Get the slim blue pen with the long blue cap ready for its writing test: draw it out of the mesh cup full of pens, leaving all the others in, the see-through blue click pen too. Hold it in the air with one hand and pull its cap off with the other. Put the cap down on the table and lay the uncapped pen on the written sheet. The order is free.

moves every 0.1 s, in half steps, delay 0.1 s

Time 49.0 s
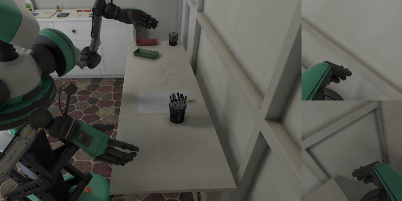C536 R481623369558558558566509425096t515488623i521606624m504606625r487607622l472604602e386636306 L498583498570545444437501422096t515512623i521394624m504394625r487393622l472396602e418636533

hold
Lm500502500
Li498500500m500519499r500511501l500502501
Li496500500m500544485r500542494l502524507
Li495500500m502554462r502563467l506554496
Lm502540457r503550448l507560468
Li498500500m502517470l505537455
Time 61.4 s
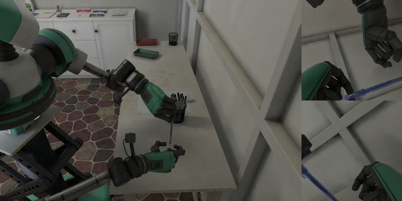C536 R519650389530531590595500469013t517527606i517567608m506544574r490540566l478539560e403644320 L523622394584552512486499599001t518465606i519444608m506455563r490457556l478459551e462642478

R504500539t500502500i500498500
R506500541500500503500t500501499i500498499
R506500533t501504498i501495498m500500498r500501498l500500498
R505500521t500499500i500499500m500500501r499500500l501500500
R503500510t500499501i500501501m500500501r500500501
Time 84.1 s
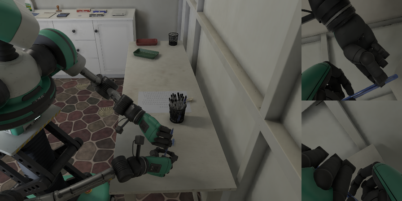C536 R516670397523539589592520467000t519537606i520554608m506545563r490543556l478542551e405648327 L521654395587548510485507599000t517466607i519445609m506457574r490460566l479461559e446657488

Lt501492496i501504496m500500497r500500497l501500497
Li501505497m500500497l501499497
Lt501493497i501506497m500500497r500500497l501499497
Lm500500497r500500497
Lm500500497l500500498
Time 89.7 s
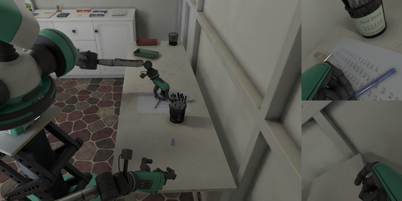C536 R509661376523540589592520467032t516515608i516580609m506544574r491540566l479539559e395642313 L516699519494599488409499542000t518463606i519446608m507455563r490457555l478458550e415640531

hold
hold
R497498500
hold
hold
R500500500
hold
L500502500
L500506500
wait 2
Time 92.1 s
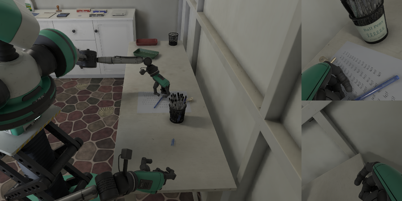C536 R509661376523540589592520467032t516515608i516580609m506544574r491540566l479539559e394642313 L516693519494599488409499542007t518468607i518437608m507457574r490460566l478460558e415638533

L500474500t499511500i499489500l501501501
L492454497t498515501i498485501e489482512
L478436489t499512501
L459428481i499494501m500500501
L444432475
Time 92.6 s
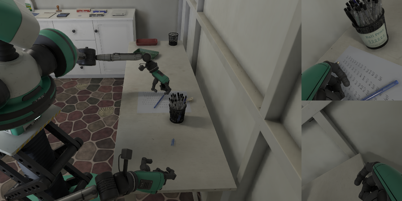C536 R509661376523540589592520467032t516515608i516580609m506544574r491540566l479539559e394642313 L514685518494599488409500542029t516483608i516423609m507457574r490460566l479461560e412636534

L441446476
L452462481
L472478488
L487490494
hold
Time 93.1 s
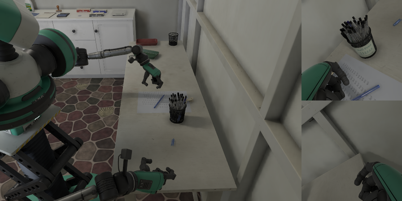C536 R509661376523539589592520467032t516515608i516580609m506544574r491540566l479539559e394642313 L502673513494599488409500541032t516486608i516421609m507457575r490460566l479461560e402637535

hold
hold
hold
hold
hold
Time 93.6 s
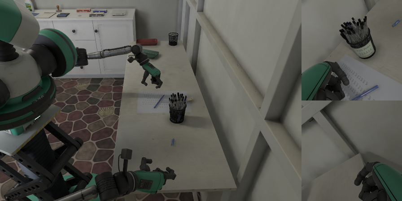C536 R509661376523540589592520467032t516515608i516580609m506544574r491540566l479539559e394642313 L502672513494599488409499542032t516486608i516421609m507457575r490460566l479461560e401637535

hold
hold
hold
hold
hold
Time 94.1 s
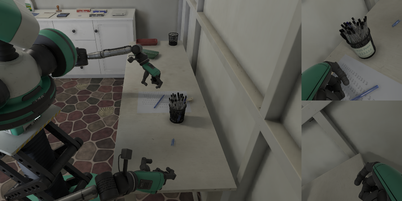C536 R509661376523540589592520467032t516515608i516580609m506544574r491540566l479539559e394642313 L502672513494599488409499542032t516486608i516421609m507457575r490460566l479461560e401637535

done
